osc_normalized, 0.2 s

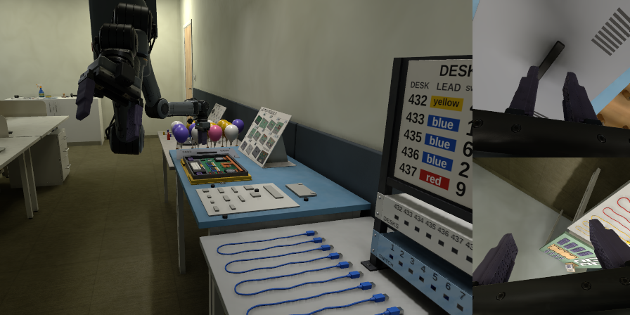R -14 -706 389, -10 -67 -74, 75 43 -49, 94. L 393 581 71, 0 0 -100, -32 95 0, 34. Base. Camera 38 -1383 490, 27 93 -25, 96 -27 1

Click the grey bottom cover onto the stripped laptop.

[0.000, 0.000, 0.000, 0.000, 0.000, 0.000, -1.00, 0.093, -0.026, -0.039, 0.003, 0.005, -0.441, 0.28, 0.000, 0.000, 0.000]
